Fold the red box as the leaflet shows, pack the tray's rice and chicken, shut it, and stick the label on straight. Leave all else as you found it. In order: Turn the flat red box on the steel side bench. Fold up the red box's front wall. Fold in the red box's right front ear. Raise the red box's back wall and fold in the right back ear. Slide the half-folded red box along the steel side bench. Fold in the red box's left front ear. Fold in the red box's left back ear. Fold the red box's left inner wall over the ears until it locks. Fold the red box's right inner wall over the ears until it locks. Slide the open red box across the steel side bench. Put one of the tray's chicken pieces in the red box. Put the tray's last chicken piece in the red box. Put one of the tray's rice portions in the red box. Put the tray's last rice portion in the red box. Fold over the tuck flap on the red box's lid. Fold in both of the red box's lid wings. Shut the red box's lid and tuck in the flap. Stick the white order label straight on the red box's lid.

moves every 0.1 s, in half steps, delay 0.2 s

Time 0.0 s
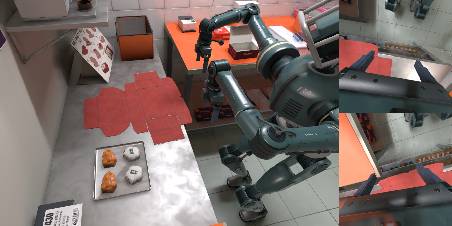C546 R552650494499600501516501401110e615594535 L551652406500600500515500401110e576612336

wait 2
R498502498498500502500
R494504497496498504500
R489506495495496507500e502504502
R485508492493494509500e504502502
R483510488489492511500e506506503
R478512486487490514500e507510505
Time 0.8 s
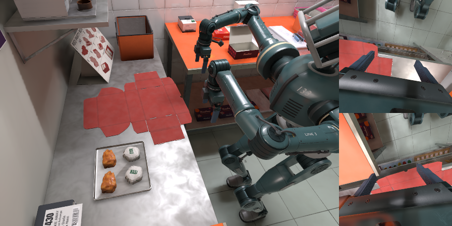C546 R550651493496600498518499402110e615595536 L551651406500600500515500401110e576612336

R474512485486488518500e509514507
R470512481484486522500e509518507
R465512478485486524500e509520509
R461510474483484528500e507520507
R460506470481482530500e511522509
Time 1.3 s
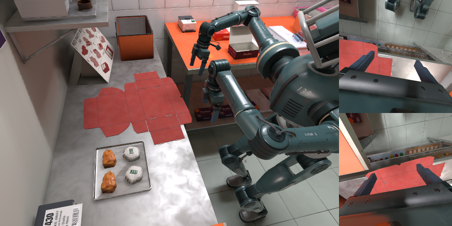C546 R543654489481597484529490405110e617598537 L551652406500600500515500401110e576612336

R458502467482480534500e509526509
R455498463482480538500e505530507
R453492459483480542500e505530507
R455486457481480546500e507530507
R457478455481480548500
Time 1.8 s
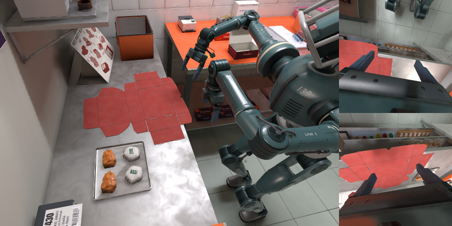C546 R532655480457583464549488414110e619605539 L551652406500600500515500401110e576612336

R455468457486480554500
R453452459489482564500e496532502
R452430465497482575500e496532502
R454402469504482586500e492530501
R465386472512484591500e490524499
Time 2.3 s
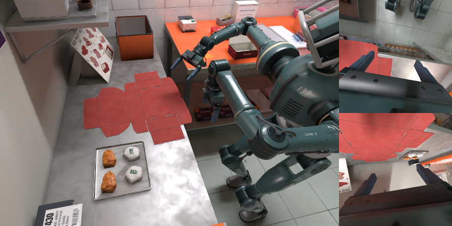C546 R519646469431548445566509425110e619613541 L551651406500600500515500401110e576612336

R483378472517484593500e488520499
R506378465521482592500
R525384459522480590500
R547392450523476592500
R566408442524472590500e481512496 Le502500500
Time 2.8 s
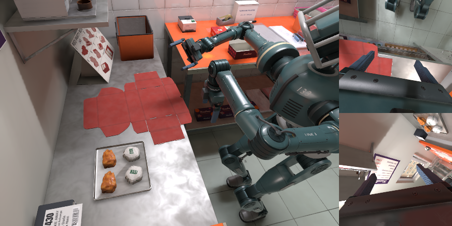C546 R515616461425493434543570443110e617620541 L551652406500600500515500401110e576612336

R583428438526470590500e479506494 Le502500500
R597448434528466589500e477508497
R605474436532464587500e475508495
R608498441534464583500e475502495
R609520449535462580500e475502493
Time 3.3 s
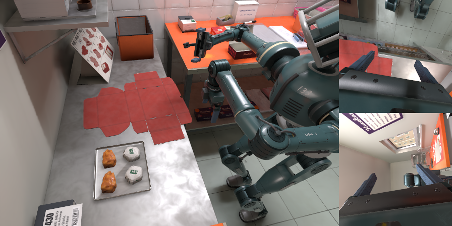C546 R535596444466466412484594470110e612623539 L551652406500600500515500401110e576612336

R602542460539460576500e475498495
R589562472542460572500e473494491
R577576485544460569500e473492491
R560586499546462565500e475490493
R544592513547464561500e477490491
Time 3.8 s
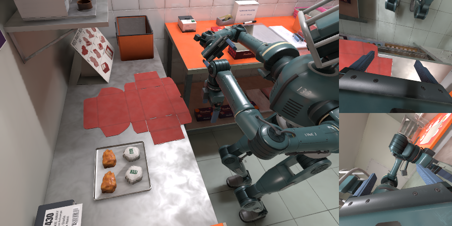C546 R560604433514491401434573484110e606623537 L551651406500600500515500401110e576612336

R527592525549466557500e481486492 Le500502500
R512590537550470553500e483482490
R497580545550472547500e485480492
R486572554551476542500
R477560559549478541500
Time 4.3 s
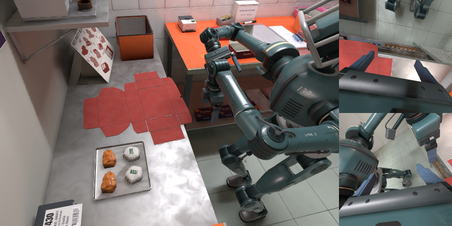C546 R571630438534552422407533482110e601620535 L551651406500600500515500401110e576612336

R471548562549482537500e485482490
R467536562546486531500e491478495
R467524562543488527500e491478493
R467516560539490526500e493484495
R468510556537494522500e493486495
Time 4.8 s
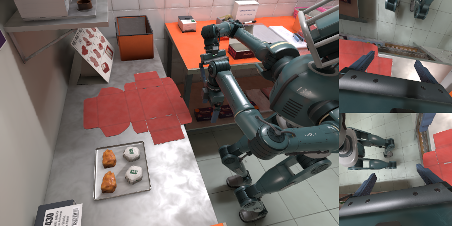C546 R565643453523587455404512475110e597615533 L551651406500600500515500401110e576612336

R471504550532496518500e493488495
R475498545528496517500e495488494
R480494539524498513500e498488496
R483494530521498510500
R487494524517498508500
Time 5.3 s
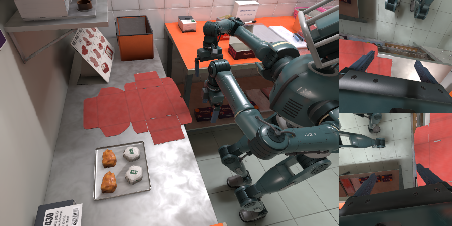C546 R556645469505599489404502472110e596611532 L551652406500600500515500401110e576612336

R492496517511500505500
R495498509504500504500
hold
R500500500
hold
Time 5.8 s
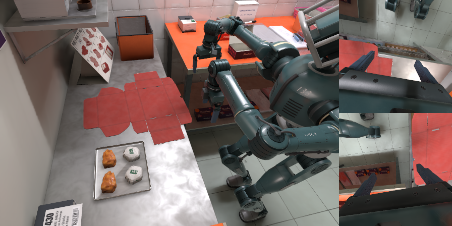C546 R554644473500600500404500471110e595610531 L551651406500600500515500401110e576612336

hold
R489504493498510502500 L508502499504486502500
R476510483494522503496 L518504496508468503493
R456516469491540505500 L529508493515450506500
R439522461487554508493 L538508494519436508490
R430524456485560510500 L539508491521430508500
R428526454483564510500e471494479 L537510492521428508495
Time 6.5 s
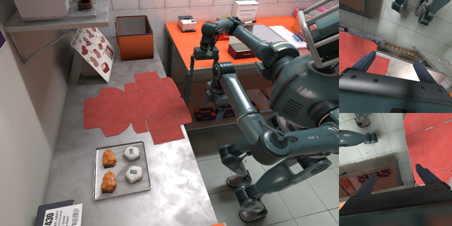C546 R550645471498600497402498482106e593610530 L553652406498600504531505405104e577614331

R426526452483566510500 L534514494521428508500
R424526452483566512494 L530516495521430508496
R424526454483566512500 L522522497521430508500
R424524454483566512497 L514528500521436510494
R424526454483566512500 L505538507522454518500
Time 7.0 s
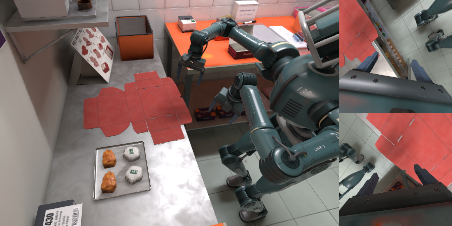C546 R529652458484598487412491546096e583609523 L564656403480596518583526451090e581617319

R425526456483564512500 L495548513521474528495
R427524458483562510500 L486558520520482534500
R433522461485558510496e464500454 L479562525520484534494
R446516470489546507500 L473566527520486534500
R463510480493530507500 L471566526520486534497
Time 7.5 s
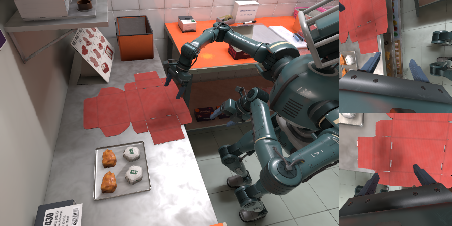C546 R509659446467594488454496589093e573611512 L564667406454585526587549492079e582626317

R483506492496516504500 L476552521517488528500
L483534514510492519500
L493516507505496509500e501514508
hold
L498500500500500502500
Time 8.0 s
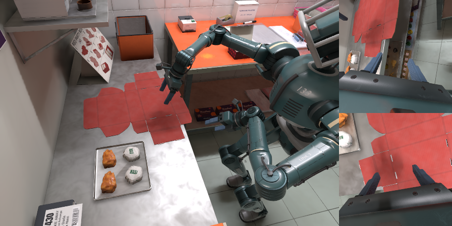C546 R500662442460591491478500598089e568611505 L558682412431566531571569510070e584642320

hold
hold
hold
R500510500e500510500 L500510500e500510500
R500528500e500526500 L500526500e500526500
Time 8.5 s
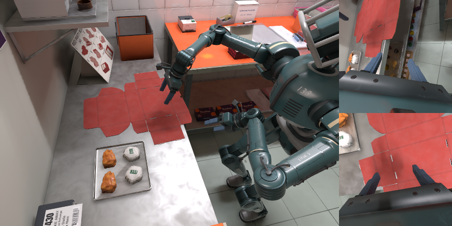C546 R500662442460591491478500598089e568611505 L558683412430564531570571511070e584643321

R500542500e500538500 L500542500e500540500
R500546500e500542500 L500546500e500544500
R500540500e500542500 L500540500e500542500
R500526500e500532500 L500526500e498532500
R500510500 L500510500
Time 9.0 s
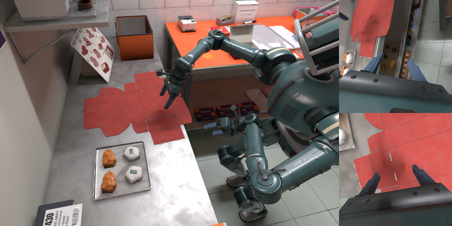C546 R501671442460591491478500598089e568618505 L558692412430564531570571511070e584650321

hold
hold
hold
hold
hold
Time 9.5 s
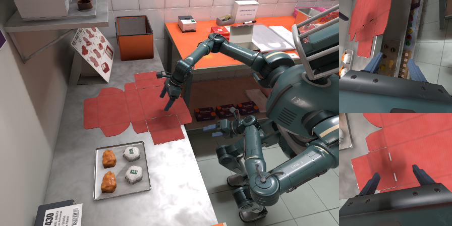C546 R500673442460591491478500598089e568622505 L558694412430564531570571511070e584654321

B500496500
B500491501
B501485502
B501479503
B501474503
B501471504
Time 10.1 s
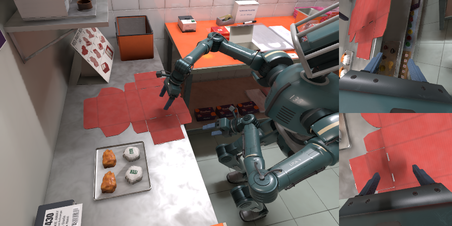C546 R500673445460591491478500597089e567622508 L557694415430564531570571512070e583654324

B501468504
B501466504
B501464504
B501464505
B501465505
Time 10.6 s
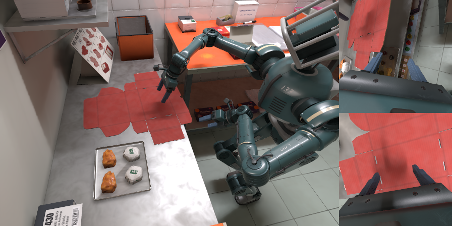C546 R496673458460591491476500597089e563622523 L554694430429564530570571513070e581654339

B501467504
B501469504
B501473504
B501477503
B501482502
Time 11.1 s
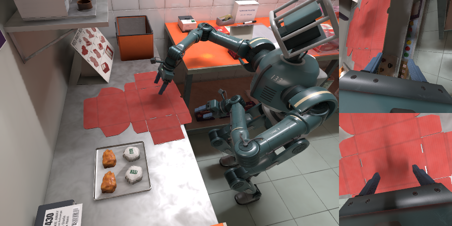C546 R492673474461591490475500597089e557622540 L550694446429564529569571514070e579654356

B500487501
B500493501
hold
hold
hold
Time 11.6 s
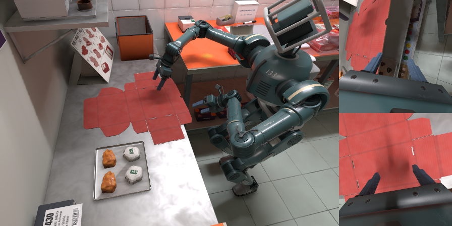C546 R490673482461591490474500597089e555622548 L548694454429564528569571514070e578654364

hold
R491516495
R483536490
R474560483
R467570480
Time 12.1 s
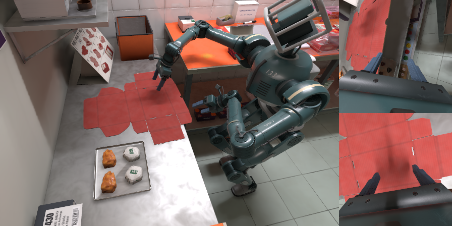C546 R489674481461591490474500597089e554623547 L548694454429564529569571514070e578654364

R474560485
R487542491
R496528496
R498522500
R500512500
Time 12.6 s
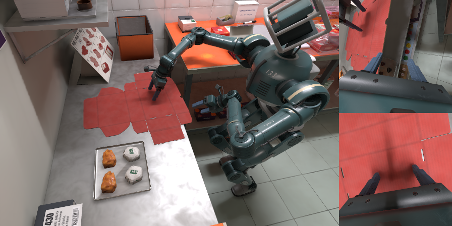C546 R483689477461591490474499597089e550630541 L548694454429564528569571514070e578654364

hold
hold
R502514500498500498500
R502516500
R508518497498500496500
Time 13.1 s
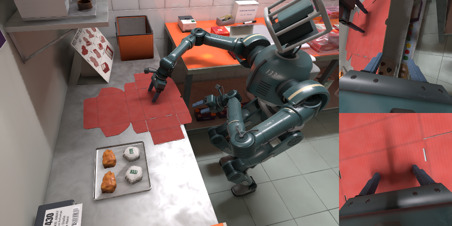C546 R482691477460591489474500597089e550631541 L548694454429564529569571514070e578654364

R517518492499502492500
R536518484501504488500
R552518476500506486500
R561520471500506484500
R563520469502506482500
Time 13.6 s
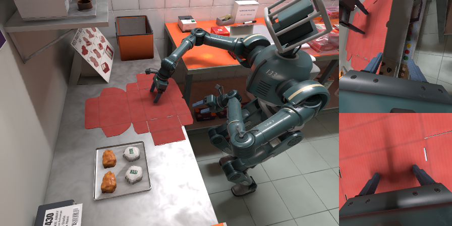C546 R486691475463592490476501597090e550631540 L548694454429564529569571514070e578654364

R563520469502506482500e494498485
R557518473502506482500e494494483
R546518481500504486500
R531518486499502490500
R519518494
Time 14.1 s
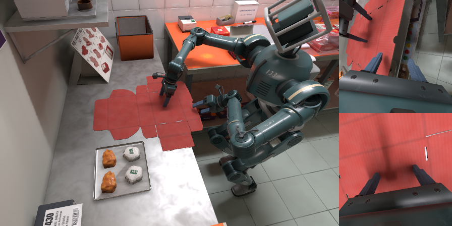C546 R500692467473596494481501598090e549629536 L549694454429564528569571514070e578654364

R512518497
hold
hold
L485502492
L468504484500502500496
L459498479500504500500
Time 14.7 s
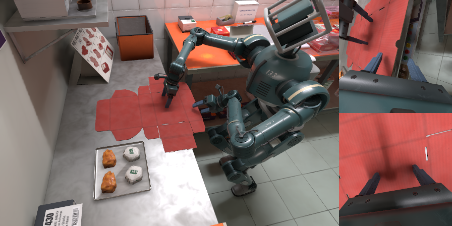C546 R502692466474596494482501598090e548628536 L548694454429564529569571514070e578654364

L461488478500504500487
L476472485500502498500
L491462495502500496483
L496462498501500494500
L490468499501500494479
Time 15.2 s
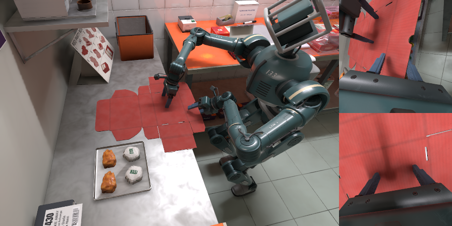C546 R502692466474596494482501598090e548628536 L540692450430565530570570513055e580650358

L488478499501500492500e496472500
L486486500503500492468
L486492500
L488498499
L488500497500498500500
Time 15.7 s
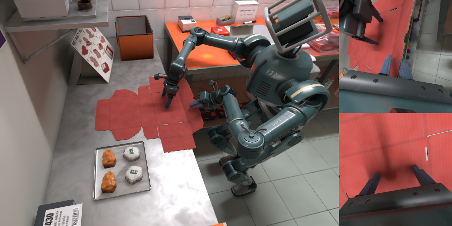C546 R502692466474596494482501598090e548628536 L540685449435569531575565513018e579644356

L492508499
hold
hold
hold
R506502503499500494496
R507486509497500494484 L492508499500498496500
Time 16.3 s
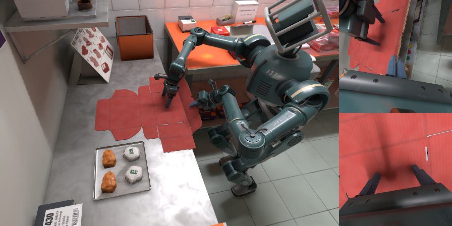C546 R502692466474596494482501598090e548628536 L538684449435569532575565513003e579643356

R504460520493500495500 L488506499502498486500
R506440532491500493483 L490500499505500471500
R513440541485500490500 L488498497506500461500
R516450551481498488482 L486496498507500457500
R518452554479498488500 L486496500507498455500
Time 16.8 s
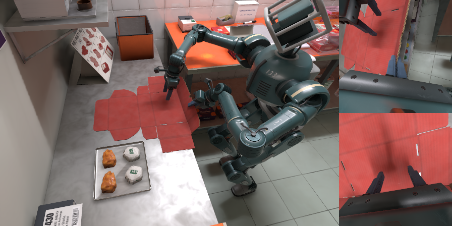C546 R504683471479597490481506598061e551626541 L536683449443575533582555514003e579641356

R518452552479498488482 L488498499507498455500
R520454552479498488500 L488500499507498455500
R522460552480498486483 L488502499507496457500
R528468551484496482500 L490504499506496461500
R532476551487492477474 L492504499504498467500
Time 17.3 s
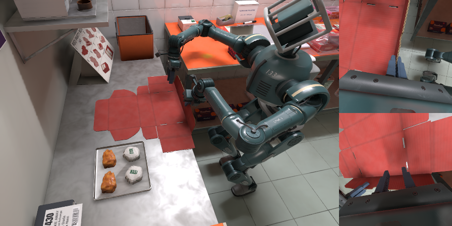C546 R510670486489595470481528594030e561625558 L532681449476589539597519518003e577638358

R540484548491490473500 L496504500502498482500
R543490545495488470500
R539494538497490474500
R529498529498492480500 L502504500500500496500
R516500516499496488500
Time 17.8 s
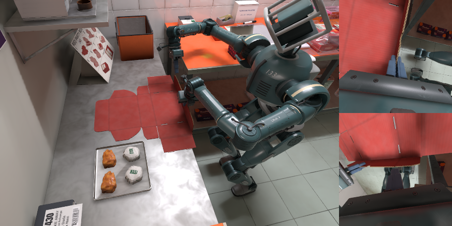C546 R520664498513591460482541589000e569627567 L530680449491590542598501519003e575639362

hold
hold
R500500500500500500500
R500504500
R500516504
R503534508
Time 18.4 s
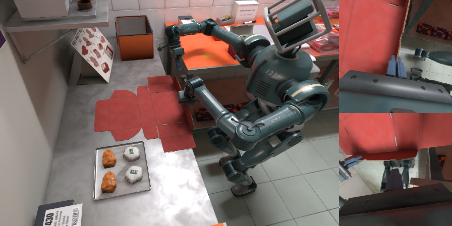C546 R523664501520589460483544588000e570627568 L530680449491590542598501519003e575639362

R506556513
R504572516500502500500
R487568514
R467552508e485508490
R449528492e467502472
